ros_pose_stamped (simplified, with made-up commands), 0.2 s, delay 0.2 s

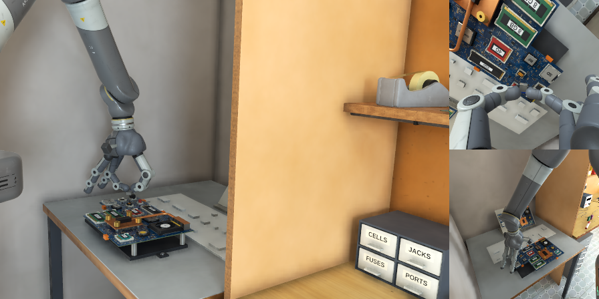R 558 -37 82, 3 -10 -99, -4 99 -10, 8, tips 0 -18 158, 30 118 162, 0 13 160, -30 117 163. Base. Camera -464 -777 437, 90 40 -18, 41 -91 4
pose: {position: {x: 0.5575, y: -0.0369, z: 0.0823}, orientation: {x: -0.023, y: 0.998, z: -0.049, w: 0.014}}
gripper: {position: 0.0077}
thumb: {thumb_x: 0.0000, thumb_y: -0.0179, thumb_z: 0.1580}
index: {index_x: 0.0303, index_y: 0.1183, index_z: 0.1618}
middle: {middle_x: 0.0000, middle_y: 0.0132, middle_z: 0.1599}
ring: {ring_x: -0.0303, ring_y: 0.1174, ring_z: 0.1633}
base: {forward: 0.0000, left: 0.0000, turn_left: 0.000}

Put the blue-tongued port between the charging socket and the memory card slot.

pose: {position: {x: 0.5647, y: -0.0036, z: 0.0784}, orientation: {x: -0.436, y: 0.898, z: -0.055, w: -0.022}}
gripper: {position: 0.0050}
thumb: {thumb_x: 0.0000, thumb_y: -0.0169, thumb_z: 0.1572}
index: {index_x: 0.0303, index_y: 0.1180, index_z: 0.1620}
middle: {middle_x: 0.0000, middle_y: 0.0120, middle_z: 0.1593}
ring: {ring_x: -0.0303, ring_y: 0.1210, ring_z: 0.1600}
base: {forward: 0.0001, left: 0.0000, turn_left: 0.000}
